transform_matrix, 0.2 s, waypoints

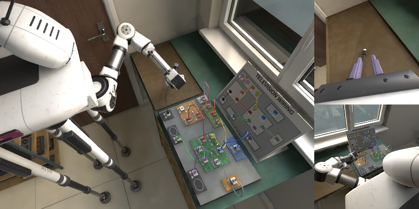R 656 152 72, 13 70 -70, 98 -18 0, 27. Base. Camera 377 -591 1006, 11 54 -83, 93 -36 -11
matrix: 0.129 0.983 0.128 0.656 0.693 -0.182 0.698 0.152 0.710 -0.001 -0.705 0.072; gripper: 0.027
base: 0.000 0.000 0.000

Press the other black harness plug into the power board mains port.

matrix: 0.141 0.978 0.152 0.655 0.691 -0.207 0.693 0.155 0.709 0.007 -0.705 0.069
